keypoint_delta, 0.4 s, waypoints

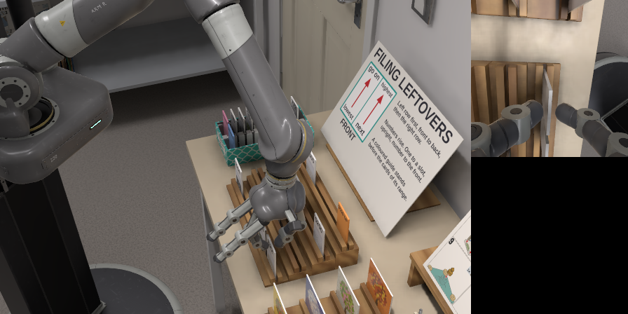R 25 1055 907, -11 99 -3, -96 -11 -27, 12, tips 0 -19 176, 30 125 157, 0 17 178, -30 124 157. Base. Camera 1946, -3 67 75, 100 5 0

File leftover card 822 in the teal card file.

R499502501495498498508500501t500504500m500496500r500500501 B500500500
